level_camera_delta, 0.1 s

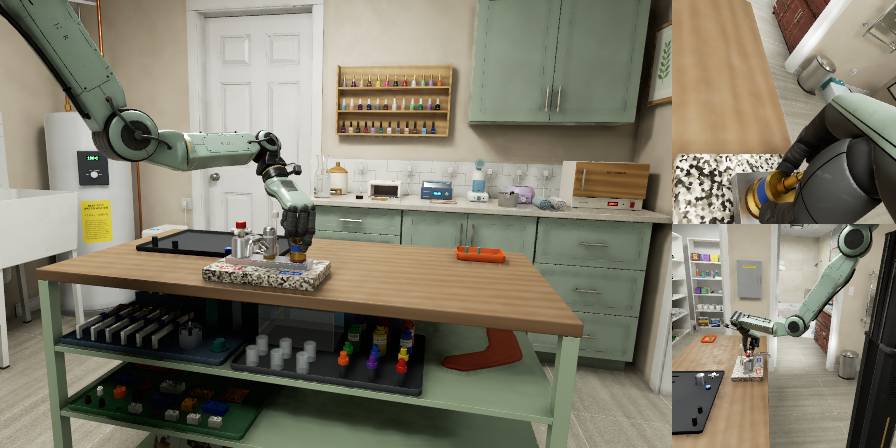R -88 229 1044, 0 100 1, 65 1 -76, 16, tips 21 32 148, 21 79 150, 8 54 76, -13 52 68. Base. Camera 1143, 0 17 99, 100 -2 0

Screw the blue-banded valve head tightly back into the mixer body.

R499501500499525501485t502513497i502485496m500500500r500500500 B500500500
